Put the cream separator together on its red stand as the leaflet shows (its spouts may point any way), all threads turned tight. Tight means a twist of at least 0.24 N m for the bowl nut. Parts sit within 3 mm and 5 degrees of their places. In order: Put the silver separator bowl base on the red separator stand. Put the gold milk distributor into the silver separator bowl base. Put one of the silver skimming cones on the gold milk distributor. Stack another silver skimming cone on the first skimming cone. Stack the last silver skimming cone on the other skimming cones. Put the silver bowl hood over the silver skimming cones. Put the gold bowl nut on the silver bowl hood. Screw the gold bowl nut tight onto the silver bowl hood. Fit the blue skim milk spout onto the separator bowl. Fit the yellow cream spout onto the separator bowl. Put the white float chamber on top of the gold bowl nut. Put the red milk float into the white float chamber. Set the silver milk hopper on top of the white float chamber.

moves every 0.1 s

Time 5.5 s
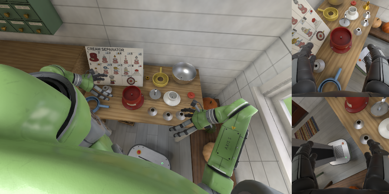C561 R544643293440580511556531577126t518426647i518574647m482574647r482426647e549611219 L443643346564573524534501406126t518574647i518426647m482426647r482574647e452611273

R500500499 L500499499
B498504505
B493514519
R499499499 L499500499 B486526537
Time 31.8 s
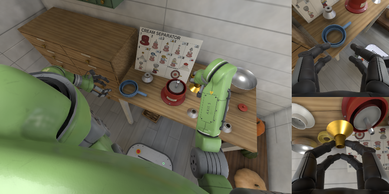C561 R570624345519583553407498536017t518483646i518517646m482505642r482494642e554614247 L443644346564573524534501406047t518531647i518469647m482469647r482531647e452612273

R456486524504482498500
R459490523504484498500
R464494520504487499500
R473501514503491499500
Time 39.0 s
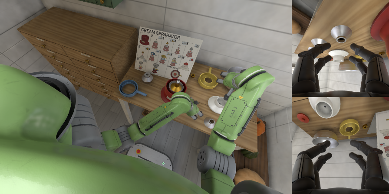C561 R609623340534577554415500553046t518469646i518531646m482531647r482469647e561618248 L574661318558579522465500594047t518531647i518469647m482469647r482531647e473637270

hold
L504506502500501500500
L509513504
L511517505
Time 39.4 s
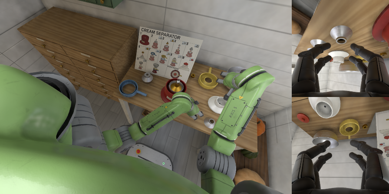C561 R609623340534577554415500553046t518469646i518531646m482531647r482469647e561618248 L576664319558579521466500594047t518531647i518469647m482469647r482531647e475637271

L511517505
L510515504
L508512502
L504507501
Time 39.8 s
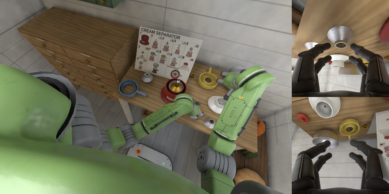C561 R609623340534577554415500553046t518469646i518531646m482531647r482469647e561618247 L580671321558579521466500594047t518531647i518469647m482469647r482531647e477637272

hold
hold
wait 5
Lt500494500i500506500m500506500r500494500
Lt500489500i500511500m500511500r500489500
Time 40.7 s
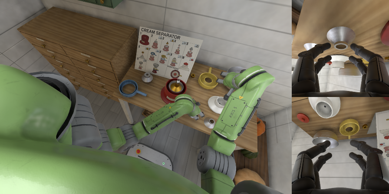C561 R609623340534577554415500553046t518469646i518531646m482531647r482469647e561618248 L581671321558579521466500594045t518531647i518469647m482469647r482531647e477637272

Lt500488500i500512500m500512500r500488500
Lt500497499i500504499m500504499r500496499
Lt500494498i500510497m500509497r500491497
Lt500489495i500518493m500514494r500486494
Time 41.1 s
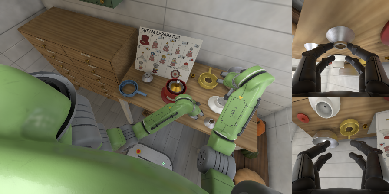C561 R609623340534577554415500553046t518469646i518531646m482531647r482469647e561618248 L581671321558579521466500594031t518523646i518477646m482479646r482521646e477637272

L499499500t500486495i500520493m500517494r500483494
Lt500485495i500521493m500513495r500487495
L498494500m500507498r500493498
L498485501500499500500
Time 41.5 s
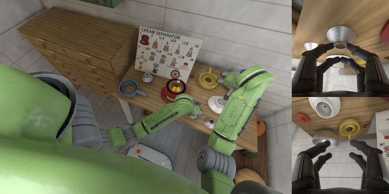C561 R609623340534577554415500553046t518469646i518531646m482531647r482469647e561618248 L580670321558579521466500594027t518521646i518477646m482494641r482506641e477637272

L496473504500497500500t500489497i500518494m500500501r500500501
L492465509500495500500t500494498i500512496m500495502r500505502
L488458513500492500500t500494499i500511497m500494503r500506503
L484456517500490500500t500492498i500513496m500497501r500503501
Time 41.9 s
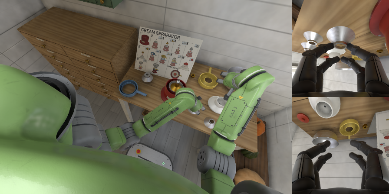C561 R609623340534577554415500553046t518469646i518531646m482531647r482469647e561618248 L577657324556579525459500591028t518522646i518477646m482490643r482510643e479635274

L482454520501488500500t500490497i500515495m500501499r500499499
L481454522500487500500t500488496i500517494m500505498r500495498
L480455524500487500500t500487495i500519493m500506497r500494497
L478458526500487501500t500486495i500521493m500506498r500494498
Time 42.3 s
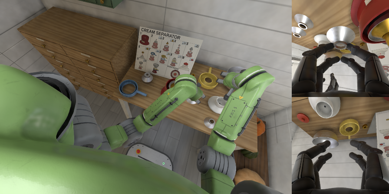C561 R609623340534577554415500553046t518469646i518531646m482531647r482469647e561618248 L570638334552579534444500583028t518521646i518477646m482492642r482508642e482630277

L476462529500486501500
L473467531500487500500
L472475532500489500500i500521492
L473484531500491500500t500489497i500518494m500501500r500499500
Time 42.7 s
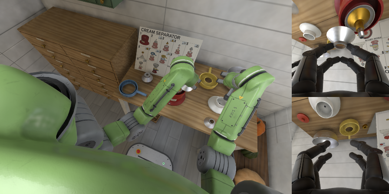C561 R609623340534577554415500553046t518469646i518531646m482531647r482469647e561618248 L559625347545579543430501572027t518521646i518478647m482493642r482507642e485625283

L477493527501492500500t500490497i500516495m500499501r500501501
L482500520501495501500t500492497i500514495m500497501r500503501
L488502512500497501500t500494498i500510497m500493502r500507502
L494502505
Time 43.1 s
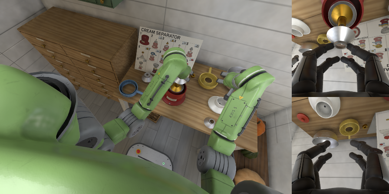C561 R609623340534577554415500553046t518469646i518531646m482531647r482469647e561618247 L551624356541579546425500566028t518522646i518478646m482491643r482509643e484624286

Lm500496501r500504501e504510505
Le505510504
hold
hold
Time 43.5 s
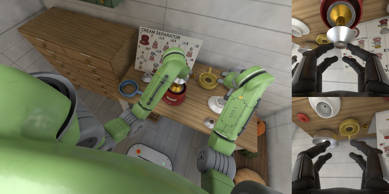C561 R609623340534577554415500553046t518469646i518531646m482531647r482469647e561618247 L551624356540579546425500566028t518522647i518478647m482487644r482513644e484625287

hold
L499505499499500499500
L498512500498500498500
L498520500498500498500
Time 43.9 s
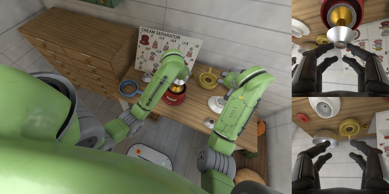C561 R609623340534577554415500553046t518469646i518531646m482531647r482469647e561618247 L551628356542579545425502566028t518522647i518478647m482487644r482513644e483626286

L499525500
L499529499
L499527498
L499521498
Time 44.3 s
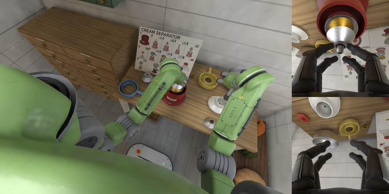C561 R609623340534577554415500553046t518469646i518531646m482531647r482469647e561618247 L551639356542579544425503566028t518522647i518478647m482487644r482513644e479630282

L500516499
L499513499
L499511499
L499506499
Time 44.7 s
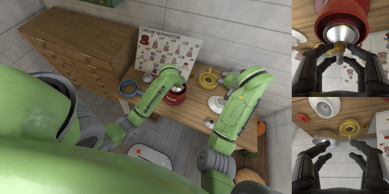C561 R609623340534577554415500553046t518469646i518531646m482531647r482469647e561618247 L551645356542579544425503566028t518522647i518478647m482487644r482513644e477632281

hold
hold
hold
R507495494500502500500 Lt500497499i500505499
R516491488500503500500 Lt500499500i500501500
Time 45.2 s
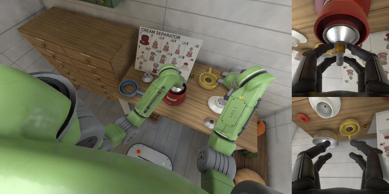C561 R610623339535577554416500554046t518469646i518531646m482531647r482469647e561617247 L551645356542579544425503566028t518522647i518478647m482487644r482513644e477632280

R524487483500506500500 Lt500501500i500499500m500499500r500501500
R529485480500508500500 Lt500502500i500498500m500498500r500502500
R533482477500510499500 Lt500502500i500498500m500497500r500503500
R535483476500511499500 Lt500503499i500497499m500496500r500504500
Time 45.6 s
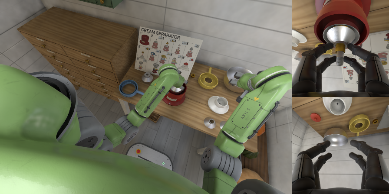C561 R622617331540577550422500563046t518469646i518531646m482531647r482469647e565615247 L551645356542579544425503566033t518524647i518475647m482485644r482515644e477632280

R532485479500510500500 Lt500508500i500492500m500487502r500513502
R527488482500508500500 Lt500507500i500494500m500486502r500514502
R521491485500506500500 Lm500488502r500512502
R515494488500504499500 L499498499m500493501r500507501
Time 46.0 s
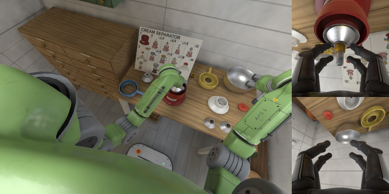C561 R634612324545577545430499571046t518469646i518531646m482531647r482469647e569613248 L551645356542579544425503566046t518531647i518469647m482473646r482527646e477632280

R508496493 L497489497i500499500m500496501r500504501
L495479494
L494471490500502500500
L496469486500505500500
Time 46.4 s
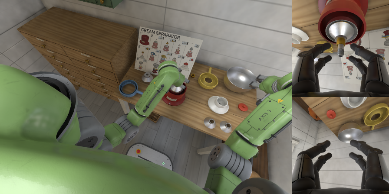C561 R636611322547576545431500572046t518469646i518531646m482531647r482469647e570612248 L549638354542579544425503566047t518532647i518469647m482469647r482531647e478631281

L504474479500507500500
L513482472500509500500
L522493465500512500500
L529504461500514500500
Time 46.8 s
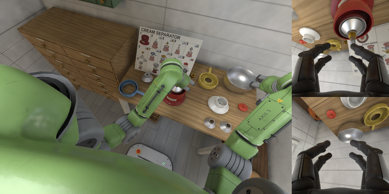C561 R636611322547576544431500572046t518469646i518531646m482531647r482469647e570612248 L555630343548579539435503576047t518532647i518469647m482469647r482531647e479629280

L533513461501516500500
L534518463501517500500
L534521465500518500500
L534524466500518500500
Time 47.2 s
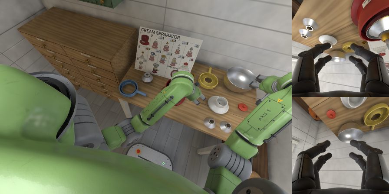C561 R636611322547576544431500572046t518469646i518531646m482531647r482469647e570612248 L569637327555579528454501589047t518532647i518469647m482469647r482531647e481631276

L534526467500518500500
L534526469501517499500
L534527470501516499500
L533528471500515499500
